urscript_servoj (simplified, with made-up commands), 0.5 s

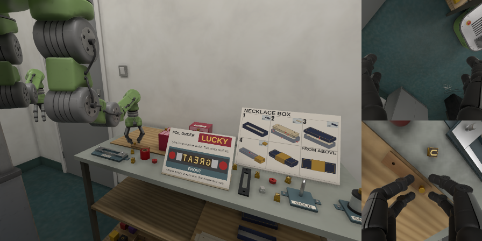R joints -21 -8 63 44 137 123 22, 497 -38 55, 0 0 -100, -72 70 0, 24, tips 18 -20 147, 18 20 147, -18 20 146, -18 -21 147. L joints 53 -4 76 36 55 -141 51, 358 567 155, 0 -1 -100, -64 -77 0, 126, tips 18 84 140, 18 -84 141, -18 -84 141, -18 84 141. Torso joints 739. Base. Camera -246 -673 456, 87 40 -28, 42 -91 1
right: servoj([-0.3629, -0.1336, 1.0972, 0.7737, 2.3985, 2.1510, 0.3870])
right: rq_move(207)
right: set_thumb([0.018, -0.020, 0.147])
right: set_index([0.018, 0.020, 0.147])
right: set_middle([-0.018, 0.020, 0.146])
right: set_ring([-0.018, -0.021, 0.147])
left: servoj([0.9303, -0.0647, 1.3340, 0.6370, 0.9569, -2.4566, 0.8977])
left: rq_move(0)
left: set_thumb([0.018, 0.084, 0.140])
left: set_index([0.018, -0.084, 0.141])
left: set_middle([-0.018, -0.084, 0.141])
left: set_ring([-0.018, 0.084, 0.141])
set_torso([0.739])
set_base([0.000, 0.000, 0.0000])

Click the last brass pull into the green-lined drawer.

right: servoj([-0.3631, -0.1196, 1.0359, 0.7797, 2.4360, 2.0860, 0.4247])
right: rq_move(227)
right: set_thumb([0.018, -0.015, 0.147])
right: set_index([0.018, 0.015, 0.147])
right: set_middle([-0.018, 0.016, 0.146])
right: set_ring([-0.018, -0.014, 0.147])
left: set_middle([-0.018, -0.085, 0.140])
left: set_ring([-0.018, 0.085, 0.140])
set_base([0.000, 0.000, -0.0003])
